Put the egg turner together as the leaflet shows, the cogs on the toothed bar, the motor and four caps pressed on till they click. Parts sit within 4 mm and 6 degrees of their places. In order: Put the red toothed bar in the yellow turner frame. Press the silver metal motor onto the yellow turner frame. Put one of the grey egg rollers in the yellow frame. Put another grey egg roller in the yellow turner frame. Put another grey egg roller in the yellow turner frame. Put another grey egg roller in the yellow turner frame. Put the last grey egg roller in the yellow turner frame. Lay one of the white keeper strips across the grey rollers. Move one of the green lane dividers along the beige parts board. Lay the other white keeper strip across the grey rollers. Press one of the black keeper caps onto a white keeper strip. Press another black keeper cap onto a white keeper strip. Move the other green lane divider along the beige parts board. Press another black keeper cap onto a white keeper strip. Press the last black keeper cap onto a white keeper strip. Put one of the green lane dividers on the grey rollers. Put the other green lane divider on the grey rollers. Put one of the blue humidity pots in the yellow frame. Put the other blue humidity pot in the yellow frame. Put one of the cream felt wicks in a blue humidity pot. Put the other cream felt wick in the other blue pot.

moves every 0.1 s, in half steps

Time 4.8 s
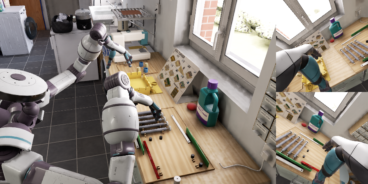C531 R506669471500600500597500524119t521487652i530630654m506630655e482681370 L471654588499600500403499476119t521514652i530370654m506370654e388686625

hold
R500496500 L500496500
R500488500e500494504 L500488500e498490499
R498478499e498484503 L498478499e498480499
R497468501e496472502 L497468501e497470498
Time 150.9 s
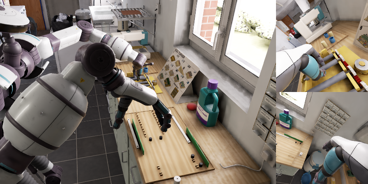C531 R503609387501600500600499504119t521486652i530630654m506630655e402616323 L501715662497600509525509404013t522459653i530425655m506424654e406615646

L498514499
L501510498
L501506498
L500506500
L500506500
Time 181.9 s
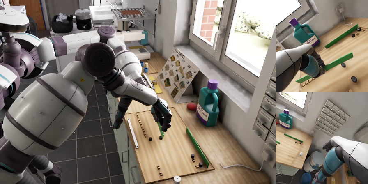C531 R503609387500600500600500504119t521486652i530630654m506630655e401616323 L535708519499600500402499481000t521452653i529434655m506432654e451613606

L594516558e501510498
L581522552e506516494
L564526541e505518492
L537528524e504518493
L516524508t504482494m500506497e503514495
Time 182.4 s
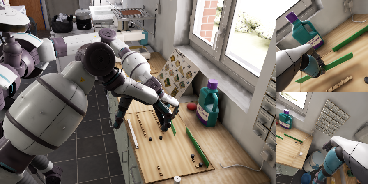C531 R503609387500600500600500504119t521486652i530630654m506630655e401616323 L551714529499600500402499481000t521452653i529434655m506432654e452616604

L500520500
hold
hold
hold
hold
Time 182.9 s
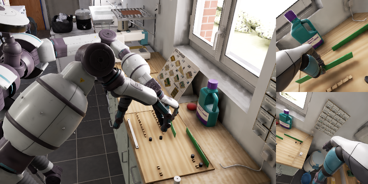C531 R503609387500600500600500504119t521486652i530630654m506630655e402616323 L551716529500600500402500481000t521452653i529434655m506432654e452618604

hold
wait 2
L500500500498498499500
L500500500499498497500
hold
hold
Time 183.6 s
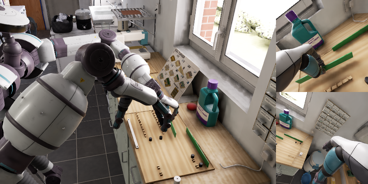C531 R503609387500600500600500504119t521486652i530630654m506630655e402616323 L551716529501600500402501480000t521452653i529434655m506432654e452618604

L500502500498498499500
L500502500499496497500
L500502500499496497500
L498500499499496497500
hold
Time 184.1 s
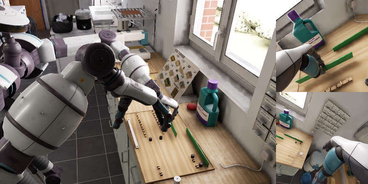C531 R503609387500600500600500504119t521486652i530630654m506630655e402616323 L551716529503600499403503477000t521452653i529434655m506432654e452619604

L500502500501498498500
L500502500499498497500
L498502499499496497500
L499502502499496497500
hold
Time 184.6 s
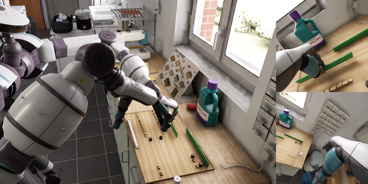C531 R503609387500600500600500504119t521486652i530630654m506630655e402616323 L551716529505600499403505474000t521452653i529434655m506432654e452620604

L500502500499498497500
L498500499499496497500
L498502499499496497500
L500504500
L500508500
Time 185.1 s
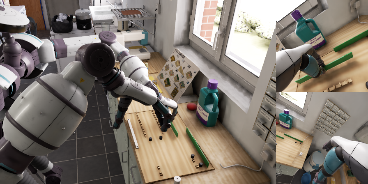C531 R503609387500600500600500504119t521486652i530630654m506630655e402616323 L551717529507600498404506472000t521452653i529434655m506432654e452621604

L500510500
L500512500
L500512500
L500512500
L500510500
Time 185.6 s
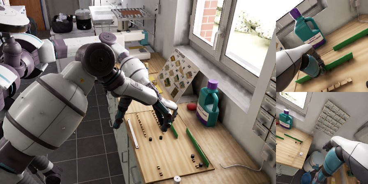C531 R502609387500600500600500504119t521486652i530630654m506630655e402616323 L551719529507600498404506472000t521452653i529434655m506432654e452622604

L500500500
hold
hold
hold
hold
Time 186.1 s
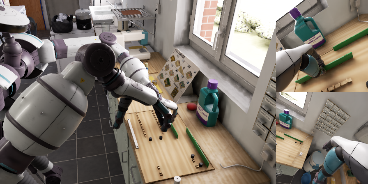C531 R503609387500600500600500504119t521486652i530630654m506630655e402616323 L551719529507600498404506472000t521452653i529434655m506432654e452622604

hold
L499500502
Lt502487496i500510497m500505498
Lt501495499i500503499m500502499
Lt500501500i500499500m500499500
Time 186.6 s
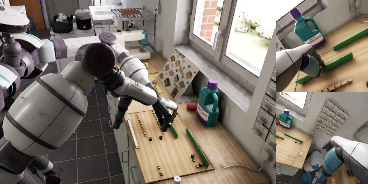C531 R503609387500600500600500504119t521486652i530630654m506630655e402616323 L551719529507600498404506472000t521453654i530434656m506432654e452622604

L500500500
Li500499500m500499500
Lt500501500m500499500
Lt500503500i500497500m500497500
Lt500507499i500488500m500493500
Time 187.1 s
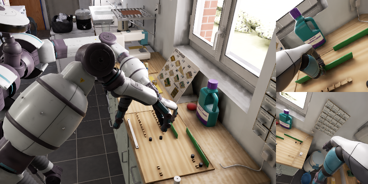C531 R503609387500600500600500504119t521486652i530630654m506630655e402616323 L551719529507600498404506472006t521456654i530431656m506429654e452622604

Lt500507499i500489499m500492500
Lt500504500i500494499m500495500
Li500500499m500499500
hold
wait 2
L500490500
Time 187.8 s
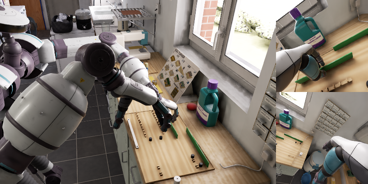C531 R503609387500600500600500504119t521486652i530630654m506630655e402616323 L551719529507600498404506472018t521461654i530423654m506423654e452622604

L500480500
L500474500
L500478500
L500486500
hold
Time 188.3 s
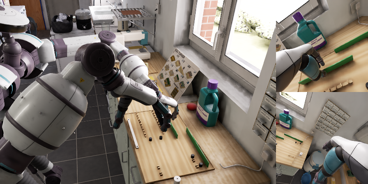C531 R503609387500600500600500504119t521486652i530630654m506630655e402616323 L551714529507600498404506472018t521461654i530423654m506423654e451620605

hold
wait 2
Lt500505501i500493502m500504497
Lt500521503i498475504m501517483
Lt500539501i495463501m502524460
Lt501543498i494458496m502514451
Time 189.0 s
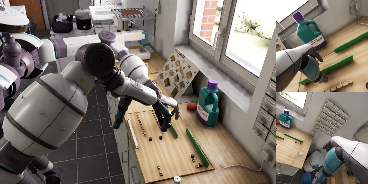C531 R503609387500600500600500504119t521486652i530630654m506630655e402616323 L551714529507600498404506472050t521489656i526392658m507445624e451620605

Lt501533496i494471495m501503462
Lm501499480
Lm500501491
hold
L500498500t500499501i500502501
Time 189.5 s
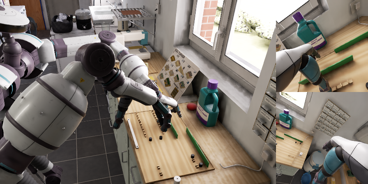C531 R503609387500600500600500504119t521486652i530630654m506630655e402616323 L551714529507600498404506472084t522514652i522372653m508446593e451620605

L498488499t500495501i500505501
L494478498t500491501i500508501
L480472494500498500500t499489501i499509500e496478507
L464474489t499489501i499510500
L454484482i500510500
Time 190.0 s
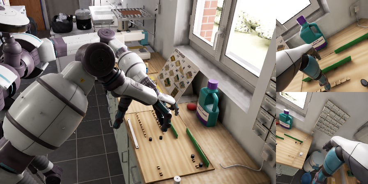C531 R503609387500600501600500504119t521486652i530630654m506630655e402616323 L546709527507600498404507471063t521499656i521386654m508446593e450617607

L449498479501500503500i500510500
L448506478t500498498i500511496e497498505
L446504480501500503500t501495499i501511491e497494505
L446504480501500503500t500492500i502510486e497496505
L445506481t500492499i503509485e498502503
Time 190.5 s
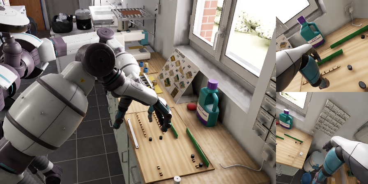C531 R503609387500600501600500504119t521486652i530630654m506630655e402616323 L532709522506600499404505471046t521492653i523405642m508446593e448616609

L445506481501498503500t500490493i502509490e499502502
L445506479501498506500t502489486i502509496e500502500
L446506477t502489481i501509499e501502498
L448506478t502490486e500502500
L446506480501500503500t501491493i501506500e500502500
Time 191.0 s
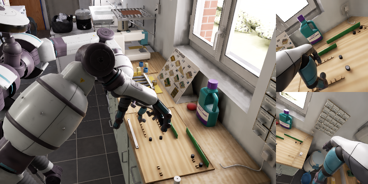C531 R503609387500600500600500504119t521486652i530630654m506630655e402616323 L518711517504600499405504471022t524475634i526417635m508446593e448617610

L445504481t500491498e501502498
L446504480501500503500t500493500i500503500e502504497
L446506480501500503500t500494500e503506495
L448504478501500503500t500498500e504504493
L446506480t500498500e505506492
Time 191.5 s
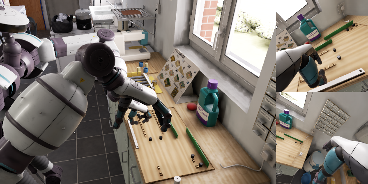C531 R503609387500600500600500504119t521486652i530630654m506630655e402616323 L503712511503600499404502470011t524465633i526421636m508446593e448618609

L446504480501498503500t500497500e505506492
L446506480t500499499i500503499e507508490
L448508481501500503500t500499500i500501500e508508488
L450516482502500504500t500500499i500501499
L466520486501500503500t500499500i500499500
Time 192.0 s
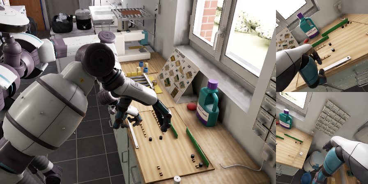C531 R502609387500600500600500504119t521486652i530630654m506630655e402616323 L490714506501600500405501470009t524463633i526422635m508446593e450621606

L485522493
L497516498
hold
hold
hold
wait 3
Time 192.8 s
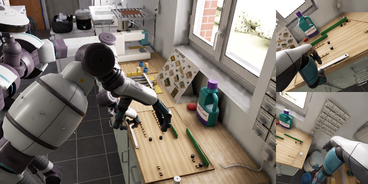C531 R503609387500600500600500504119t521486652i530630654m506630655e402616323 L489717506500600500405500470009t524463633i526421635m508446593e451623605

L507506504
L515514507
L521526509e499506502
L522534510500502500500e500510500
L515532507e500512500
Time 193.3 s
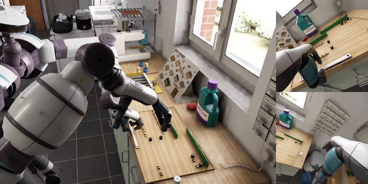C531 R503609387500600500600500504119t521486652i530630654m506630655e402616323 L493723508500600500404500470009t524463633i526421635m508446593e450625605

L507526504
L503512499
hold
hold
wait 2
L500502500
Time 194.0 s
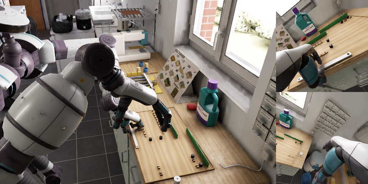C531 R503609387500600500600500504119t521486652i530630654m506630655e402616323 L494725508500600500404500471009t524463633i526421635m508446593e450627605

L500504500
L500506500
L500506500
L500506500
L500508500
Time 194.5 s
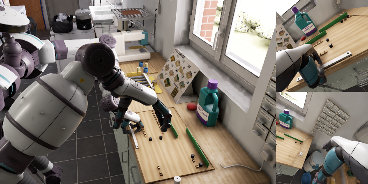C531 R503609387500600500600500504119t521486652i530630654m506630655e402616323 L494726508500600500404500471009t524463633i526421635m508446593e450628605

L500510500
L500510500
L500500500
L502498501
Lt501500501
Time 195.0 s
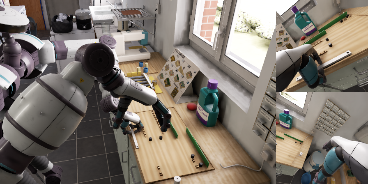C531 R502609387500600500600500504119t521486652i530630654m506630655e402616323 L493727508500600500404500471008t524462633i526421635m508446593e450628605

hold
hold
Lt500500501
hold
L499500502
Lt500498500i500502500
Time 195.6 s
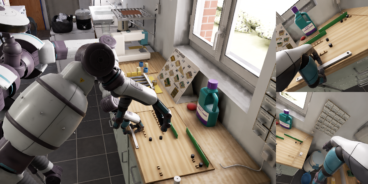C531 R503609387500600500600500504119t521486652i530630654m506630655e402616323 L494727508500600500404500471008t524462633i526421635m508446593e450628605

Lt500496500i501505500
Lt500496500
Lt500496500i501505500
Li500505500
Lt500497500i500505500
